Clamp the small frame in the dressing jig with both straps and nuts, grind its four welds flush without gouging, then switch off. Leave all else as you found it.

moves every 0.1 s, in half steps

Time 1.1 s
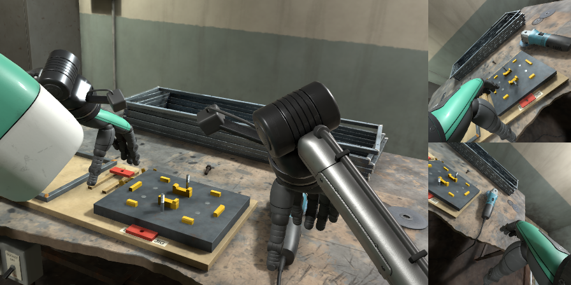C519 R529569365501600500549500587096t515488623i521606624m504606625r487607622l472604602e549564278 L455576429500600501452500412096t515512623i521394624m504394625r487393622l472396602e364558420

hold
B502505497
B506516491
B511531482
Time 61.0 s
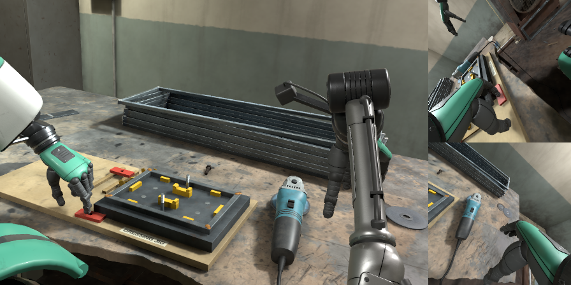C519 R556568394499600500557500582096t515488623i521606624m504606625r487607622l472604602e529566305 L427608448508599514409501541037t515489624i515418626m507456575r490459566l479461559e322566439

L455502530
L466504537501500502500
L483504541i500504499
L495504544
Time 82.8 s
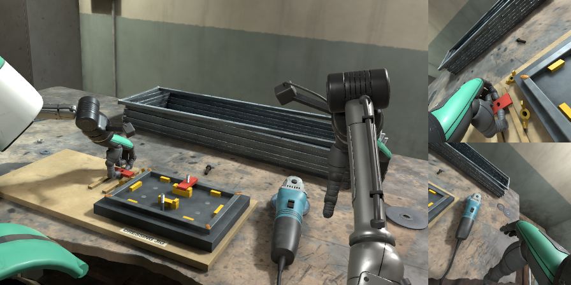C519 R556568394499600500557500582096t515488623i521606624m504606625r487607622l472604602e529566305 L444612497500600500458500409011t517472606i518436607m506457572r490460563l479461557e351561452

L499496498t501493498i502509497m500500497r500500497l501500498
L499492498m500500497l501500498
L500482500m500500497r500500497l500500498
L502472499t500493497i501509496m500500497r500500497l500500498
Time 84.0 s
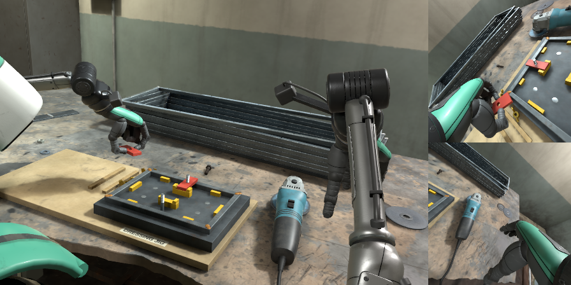C519 R556568394499600500557500582096t515488623i521606624m504606625r487607622l472604602e529566305 L453591483500600499423499436010t518471606i518436608m506456563r490458557l478459552e351555451

L536498440500554500500e510500502
L536496440500552497500e513498502
L537498442499552498500e520504504
L537498442499552498500
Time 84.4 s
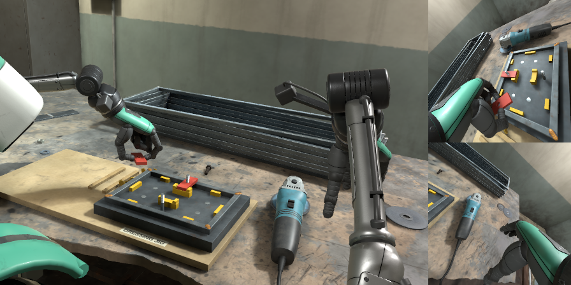C519 R556568394500600500557500582096t515488623i521606624m504606625r487607622l472604602e529566305 L461591471500600500405500470011t518471606i518436608m506455562r490458556l478458551e354555452

L536500440499552498500
L534500442500552500500
L536500443500554500500
L539502441499554498500
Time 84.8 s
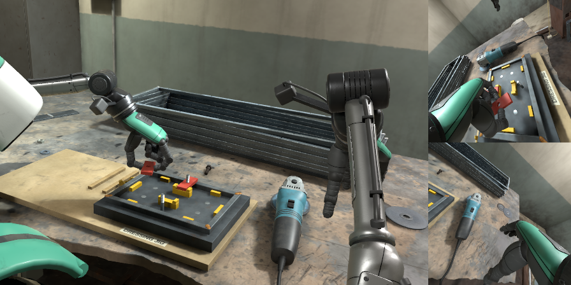C519 R556568394500600500557500582096t515488623i521606624m504606625r487607622l472604602e529566305 L468591459500600500400500508011t518471606i518436608m506455562r490458556l478458551e362558453

L541506437499550498500e549508503
L542510432500546500500e552506500
L536514440500538500500e548508498
L528512453499528498500e536510499
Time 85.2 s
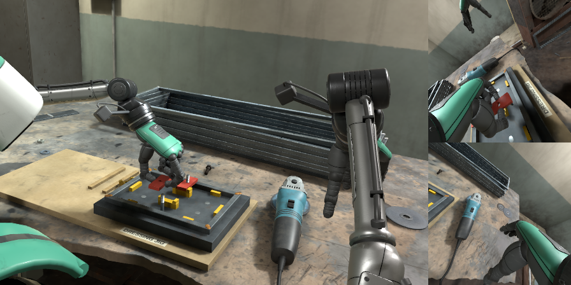C519 R556568394499600500557500582096t515488623i521606624m504606625r487607622l472604602e529566305 L477594447500600500407500537011t518471606i518436608m506455562r490458556l478458551e373560454

L515506474499514498500
L503504492500504500500
L500498500
hold
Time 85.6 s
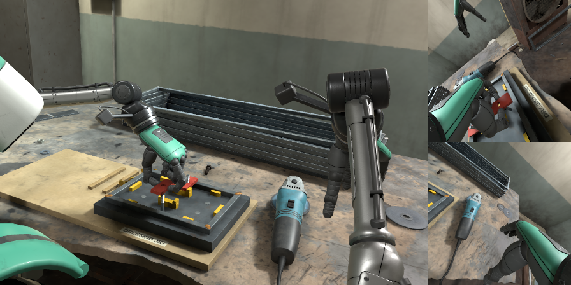C519 R556568394500600500557500582096t515488623i521606624m504606625r487607622l472604602e529566305 L478595445500600500409500541011t518471606i518436608m506455562r490458556l478458551e375560454

Lt499495498i502510495r500499500
hold
hold
L497504500500504494500
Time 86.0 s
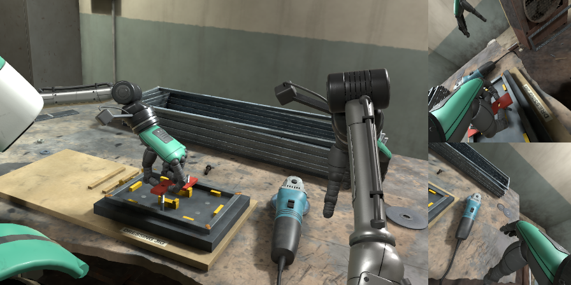C519 R556568394499600500557500582096t515488623i521606624m504606625r487607622l472604602e529566305 L478595444500600500409500541011t517471606i518436608m506455562r490457556l478458551e375560454

L496508498502508490500
L497510500502508490500
L497506500500506494500
hold
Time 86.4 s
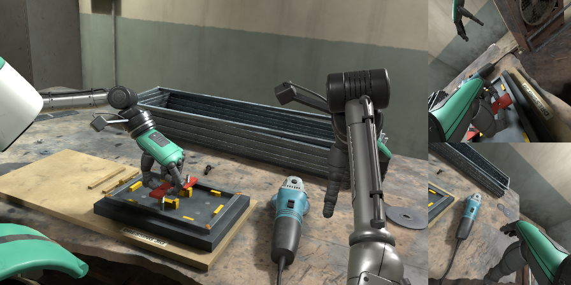C519 R556568394499600500557500582096t515488623i521606624m504606625r487607622l472604602e529566305 L478597444506600500411505546011t517471606i518436608m506455562r490457556l478458551e373563454

hold
L500498500
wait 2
L500504500
L499508498502500499500
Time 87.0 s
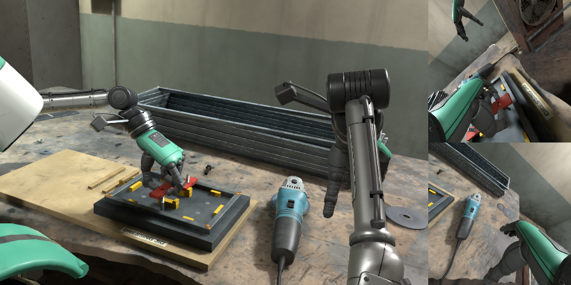C519 R556568394499600500557500582096t515488623i521606624m504606625r487607622l472604602e529566305 L478597444505600500411505546011t517471606i518436608m506455562r490457556l478458551e373563454

L499510498
L499510498
L500510500
L500512500
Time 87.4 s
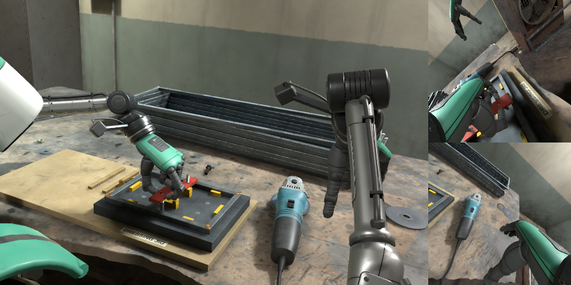C519 R556568394499600500557500582096t515488623i521606624m504606625r487607622l472604602e529566305 L478600444506600501411505546011t517471606i518436608m506455562r490457556l478458551e372564454

L500510500
L500510500
L500510500
L499512498
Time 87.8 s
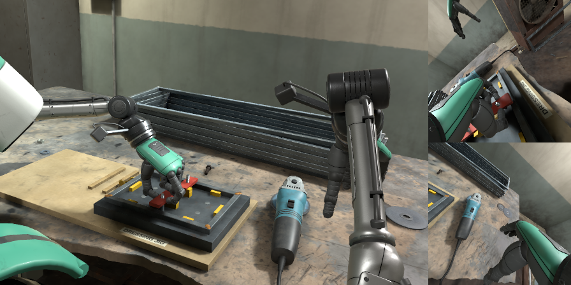C519 R556568394499600500557500582096t515488623i521606624m504606625r487607622l472604602e529566305 L478602444506600501411505546011t517471606i518436608m506455562r490457556l478458551e372565454

L499510498
L500510500
L500510500
L499508498
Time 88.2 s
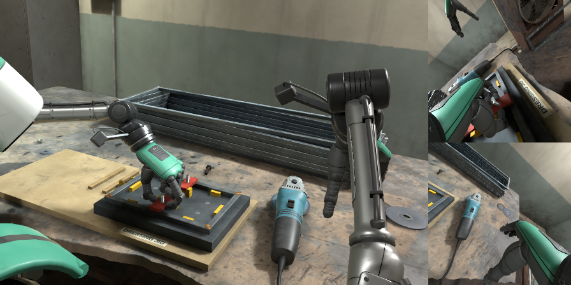C519 R556568394499600500557500582096t515488623i521606624m504606625r487607622l472604602e529566305 L478605444506600501411505546011t517471606i518436608m506455562r490457556l478458551e372566454

hold
hold
hold
L500502500t500496499i501507496
Lt500499500i500502499
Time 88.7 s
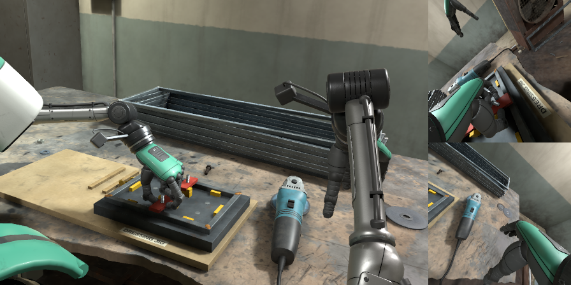C519 R556568394499600500557500582096t515488623i521606624m504606625r487607622l472604602e529566305 L478605444506600501411505546011t517471606i518436608m506455562r490457556l478458551e372567454

Lt500501500i500499500
Lt500502500i500499500
Lt500503500i500498500
Lt500503500i500498500
Lt499506501i499493500m500500502r500501502l500501501
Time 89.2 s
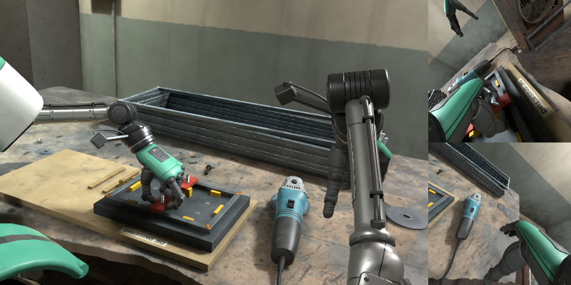C519 R556568394499600500557500582096t515488623i521606624m504606625r487607622l472604602e529566305 L478605444506600501411505546015t517474606i517433608m506455562r490457556l478458551e372567454

Lt499507501i499492500m500502507r500502504l501502503
Lt499505500i499494499m500501507r500503505l501502506
Lm500501510r500501506l500501503
Lm500499508l500500502
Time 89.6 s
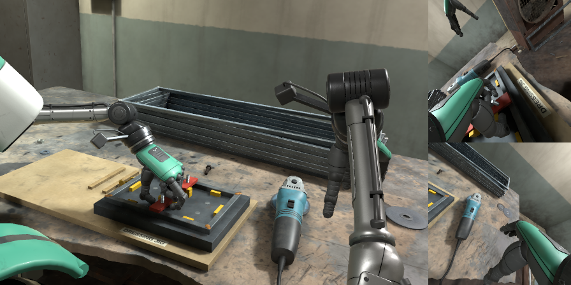C519 R556568394499600500557500582096t515488623i521606624m504606625r487607622l472604602e529566305 L478605444506600501411505546024t516480607i516426608m506456570r490460561l478460556e372567454

Lm500500508r500500504l500500502
Lm500499507r500500502
L500496500r500500502
L500490500m500500503l501500502
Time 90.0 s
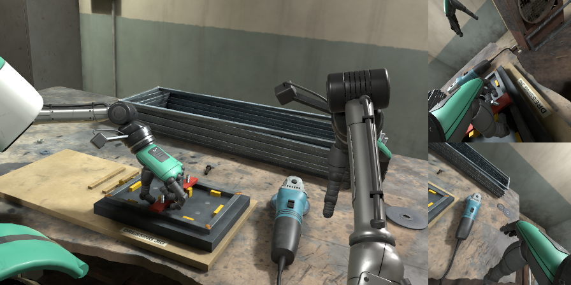C519 R556568394499600500557500582096t515488623i521606624m504606625r487607622l472604602e529566305 L478605444506600501411505546025t516480607i516426608m506456579r490460565l478460558e372567454

L500482500m500500499
L499474498m500501495
L499464498l500501501e502480499
L498458501500498500500m500501496e502476499
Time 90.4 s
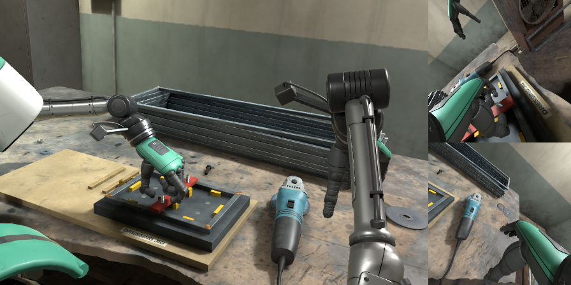C519 R556568394499600500557500582096t515488623i521606624m504606625r487607622l472604602e529566305 L478600444506600501411505546024t516480607i516426608m506456576r490460566l479460559e372565454

L495460504500492500500
L490468503500486500500m500500499
L487468506500482500500
L485468505500482500500
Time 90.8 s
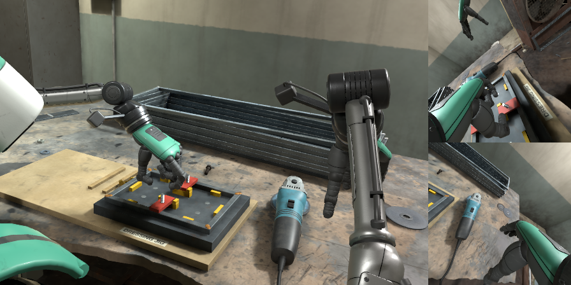C519 R556568394499600500557500582096t515488623i521606624m504606625r487607622l472604602e529566305 L476593445506600501408505538024t516480607i516426608m506457574r490460566l478461560e370561454

L488474505500484500500
L491482502498488501500
L497490503
L498496501500498500500
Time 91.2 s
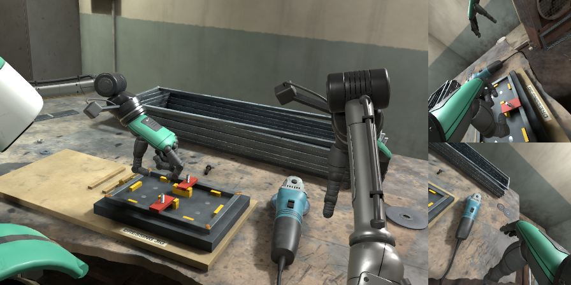C519 R556568394499600500557500582096t515488623i521606624m504606625r487607622l472604602e529566305 L474589446506600501405505530024t516480607i516426608m506457574r490460566l478461560e368559454

hold
hold
Li500500501
Lt501502505i499496507
Lt502511514i498486515
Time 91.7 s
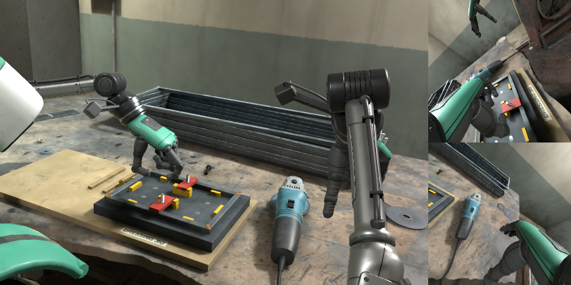C519 R556568394499600500557500582096t515488623i521606624m504606625r487607622l472604602e529566305 L474589446506600501405505530027t517482610i516423612m506457574r490460566l478461560e367559454

Lt501521517i498475515
Lt498528511i500478509
Lt499520503
Lt498510499i501494499
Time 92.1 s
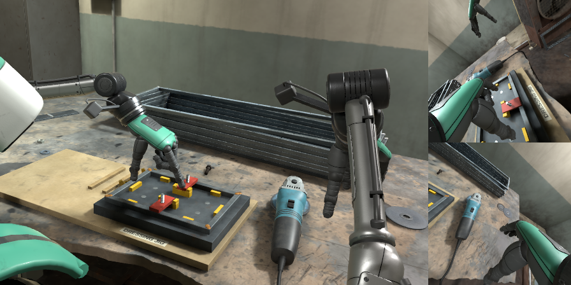C519 R556568394499600500557500582096t515488623i521606624m504606625r487607622l472604602e529566305 L474589446506600501405505530069t516510623i515397625m506457574r490460566l478461560e367559454

Lt499504499
hold
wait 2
L494498508500484500500t500491501i500504501
L487498519498468501500t500485502i500510502
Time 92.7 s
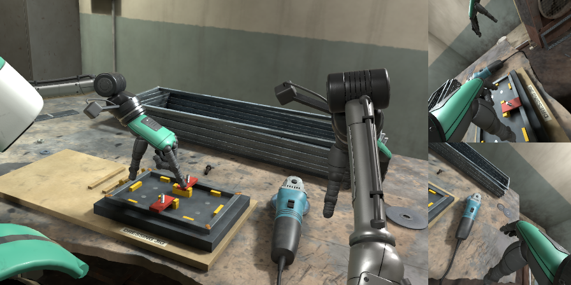C519 R556568394499600500557500582096t515488623i521606624m504606625r487607622l472604602e529566305 L474589447506600502404505526069t515510623i515396624m506457574r490460566l478461560e367558454

L479498531498454501500t500485501i500511501e465480496
L476498536498446501500t500488500i500513500
L474498538498442501500t500489500i500511500
L474498538498440501500t500488500i500512500
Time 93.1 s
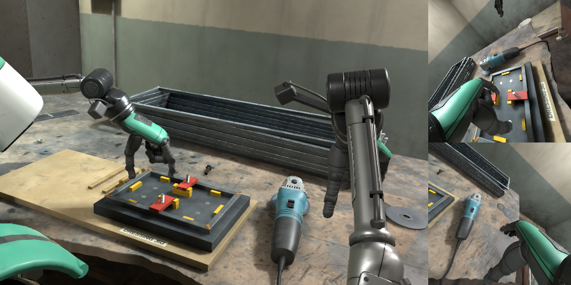C519 R556568394499600500557500582096t515488623i521606624m504606625r487607622l472604602e529566305 L469589454504600502401504490043t515493624i515412625m506457574r490460566l478461560e360555453

L474498538498440501500t500487500i500512500
L476498539498440501500t500489500i500512500
L476500536498442501500t500500499i500502500e493482495
L476500539498442501500t500495499i501506499m500500498r500500499l501500499e500478494
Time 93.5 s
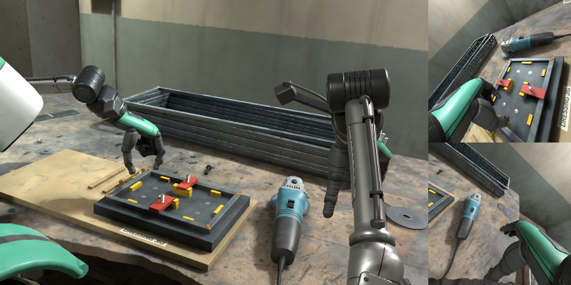C519 R556568394499600500557500582096t515488623i521606624m504606625r487607622l472604602e529566305 L464588462503600502414504449025t515480624i515425625m506457574r490460566l478461560e357552452

L474500538497440503500t500499500i500504500m500499500r500500501l501500500
L476500536497440503500t500497500i500504500m500500501
L476508536500440503500t500498500i500503500m500500501r500501500
L476512539500442503500t501491499i501509499m500500498r500500497l500500498
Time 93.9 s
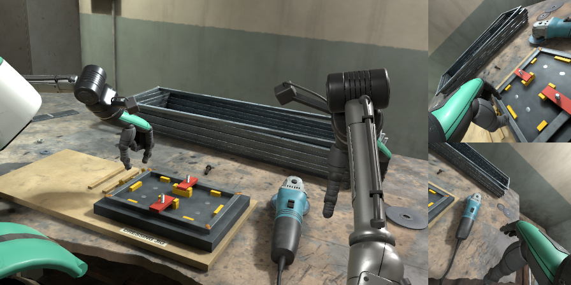C519 R556568394499600500557500582096t515488623i521606624m504606625r487607622l472604602e529566305 L458589469501600501443502418021t515478624i515428625m506457574r490460566l479461560e358549451

L469526550498446501500t500499500i500502500m499500500r500500499l500499500
L463540558498454501500t499502500i499498500m500500501r500500501l500500501e497510503
L465544551498466501500l500500501e494512502
L474536538500478503500e496506501
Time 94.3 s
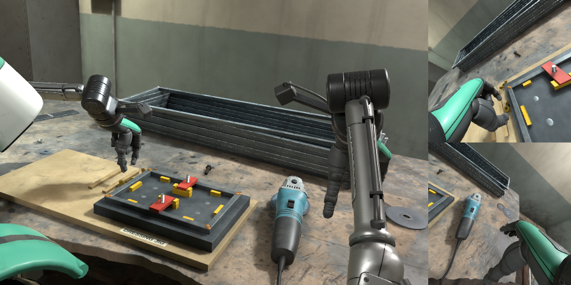C519 R556569394499600500557500582096t515488623i521606624m504606625r487607622l472604602e529566305 L452596480500600500473500404020t515477624i515430625m506456574r490460566l479461560e359551452

L487520519501488502500i500499500e498506501
Le500500500
hold
hold
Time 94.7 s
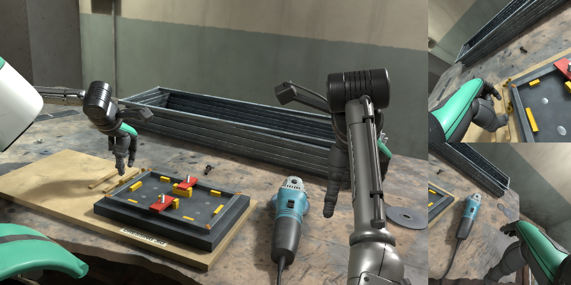C519 R556568394499600500557500582096t515488623i521606624m504606625r487607622l472604602e529566305 L450599482500600500478500402021t515478624i515429625m506456575r490460566l479461560e359551452

hold
hold
hold
L500498500500512500500t500506500i500493500
L500496500500524500500t500510500i500490500
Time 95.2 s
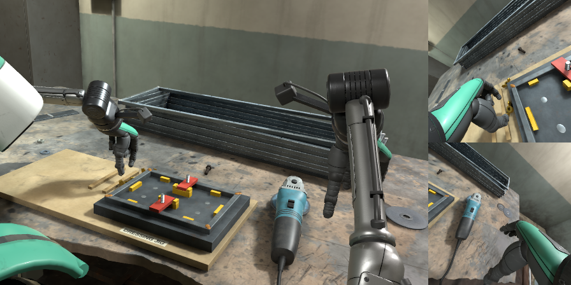C519 R556568394499600500557500582096t515488623i521606624m504606625r487607622l472604602e529566305 L450599483500600500473500404025t515481624i515425625m506456575r490460566l479461560e358552452

L498494501499534498500
L500494500499540498500
L500494500500542500500
L499494498500540500500
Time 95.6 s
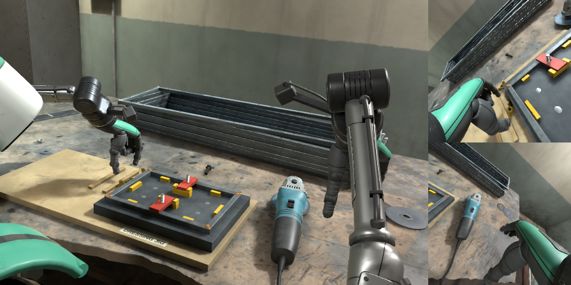C519 R556568394499600500557500582096t515488623i521606624m504606625r487607622l472604602e529566305 L450598483499600500447500415035t515488624i515419625m506456575r490460566l479461560e353554451

L500494500499532498500
L498498501499522498500
hold
hold
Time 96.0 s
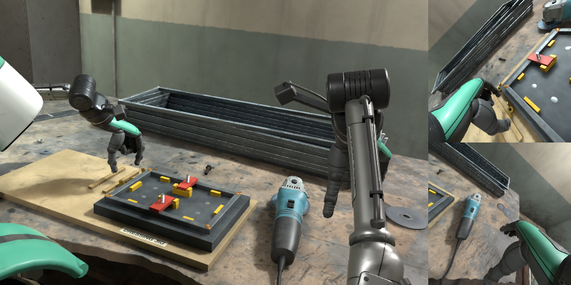C519 R556568394499600500557500582096t515488623i521606624m504606625r487607622l472604602e529566305 L450598483500600500436500423036t515488624i515419625m506456575r490460566l479461560e350555451

L499498498502500499500
hold
L500498500500500500500
hold
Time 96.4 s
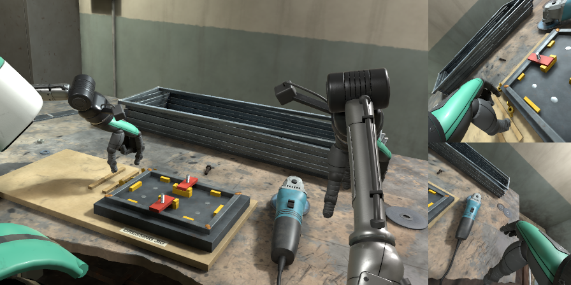C519 R556568394499600500557500582096t515488623i521606624m504606625r487607622l472604602e529566305 L450597483500600500436500423036t515488624i515419625m506456575r490460566l479461560e350555451

hold
hold
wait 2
L499500498500488500500t501494500i500505500
L499502498500476500500
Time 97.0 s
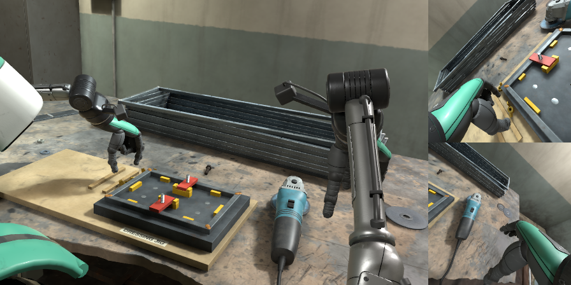C519 R556568394499600500557500582096t515488623i521606624m504606625r487607622l472604602e529566305 L450598483500600500440500420032t515486624i515421625m506456575r490460566l479461560e350555451

L502504499500466500500t500495500i500505500e520486502
L500504500501460502500t500496500i500504500
L499504498501458502500i500504500
L499504498500460500500t500497500i500504500
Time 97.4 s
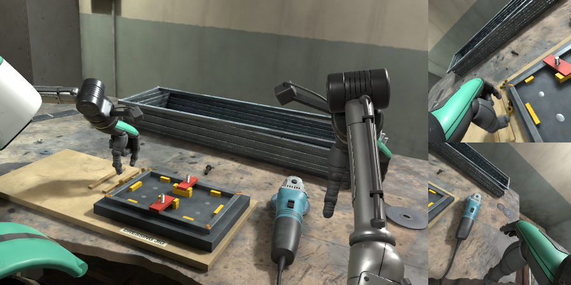C519 R556568394499600500557500582096t515488623i521606624m504606625r487607622l472604602e529566305 L450598482500600500465500406024t515481624i515426625m506456575r490460566l479461560e355553452

L500504500500468500500t500500501i500501500
L500502500501478502500t500495499i500505499m500500498r500500499l500500499
Lt500501500i500499500m499500500r500499500l501500500
L500498500500496500500t500495499i500505499m500500499r500500499l500500499
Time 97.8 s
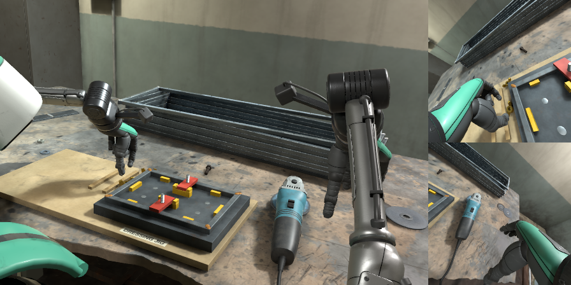C519 R556568394499600500557500582096t515488623i521606624m504606625r487607622l472604602e529566305 L450599483500600501478501403021t515479624i515429625m506457574r490460566l479461559e359552452

Lt500500501i500499501m500500501r500500501l500500501
Lt500497500i500503500r500500499l500500499
L499500498t500501501i500498501r500500501l500500501
hold
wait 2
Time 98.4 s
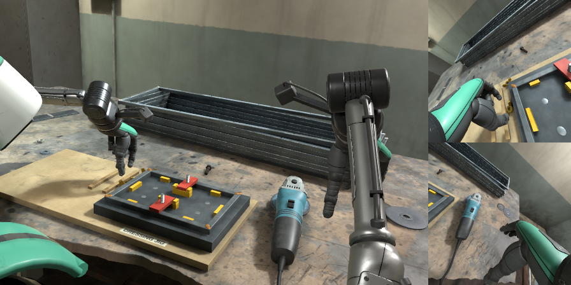C519 R556568394499600500557500582096t515488623i521606624m504606625r487607622l472604602e529566305 L450599482500600500478500402021t515478625i515428626m506457574r490460567l478461560e359552452

L500502500498508501500t500502500i500498500
L500504500498518501500t500507500i500493500r500500499
L500506500500526500500t500508500i500492500
L499508498500530500500e477506498
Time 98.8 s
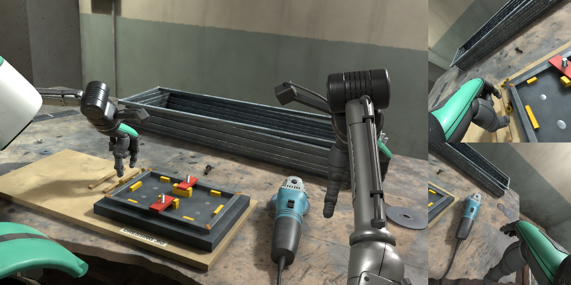C519 R556568394499600500557500582096t515488623i521606624m504606625r487607622l472604602e529566305 L450600483499600500468500405029t515483625i515423626m506457574r490460566l478461560e356553452

L499508498500532500500e476504497
L500508500499534498500e476506497
L500506500499530498500
L499510498500526500500
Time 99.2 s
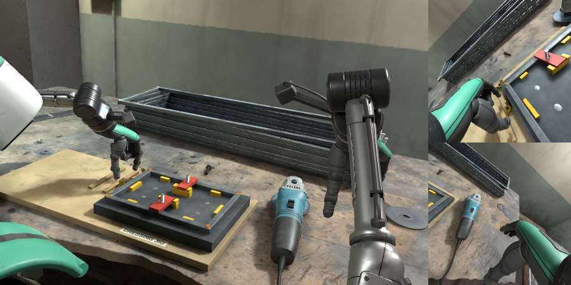C519 R556568394499600500557500582096t515488623i521606624m504606625r487607622l472604602e529566305 L450602482499600499447499415033t515486625i515420626m506456574r490460566l478461560e352555451

L500512500502518499500
L500518500500510500500
L499522498
L499522498
